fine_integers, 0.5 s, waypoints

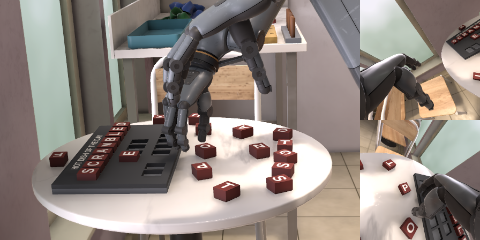R 466 -233 56, 0 0 -100, 68 73 0, 42, tips 16 18 124, 26 76 124, 6 76 124, -13 40 67. L 426 100 236, 0 0 -100, -100 0 0, 96, tips 17 13 122, 29 -106 123, 6 -107 125, -18 -107 121. Base. Camera 468 873 419, 2 -96 -28, -100 0 -6
46572,-23252,5647,11475,29211,-35,4195,1646,1764,12373,2619,7596,12432,560,7623,12421,-1311,4028,6661,42641,9960,23559,22215,-22211,-10,9600,1686,1265,12195,2906,-10600,12348,560,-10692,12459,-1799,-10702,12099,0,0,0

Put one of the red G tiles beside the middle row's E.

37963,-22779,5647,1507,31405,-1,4201,1715,1725,12298,2617,7601,12429,560,7687,12428,-1325,4065,6639,42646,9963,23567,22216,-22213,-6,9600,1686,1265,12195,2906,-10600,12348,560,-10692,12459,-1799,-10702,12099,-16,-1,2
